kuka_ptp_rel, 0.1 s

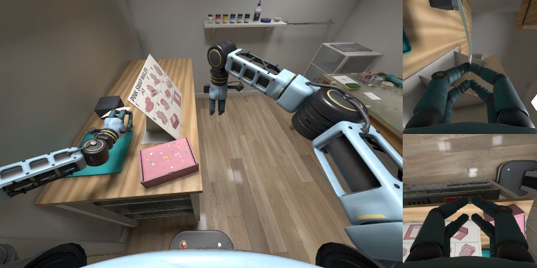R joints 92 12 -82 60 86 -97 -133, 575 -61 173, 2 0 -100, -100 -1 -2, 5, tips 18 -10 131, 19 11 131, -19 10 131, -19 -10 131. L joints 53 81 -81 121 -26 -43 -71, 574 331 152, 98 0 -17, 17 0 98, 0, tips 18 5 129, 19 -4 130, -19 -4 130, -19 5 131. Torso joints 713. Base. Head 0 50. Camera 131 2 549, 64 0 -77, 0 -100 0

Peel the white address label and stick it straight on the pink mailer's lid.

R: GRIP(5.1)
L: GRIP(0.4)
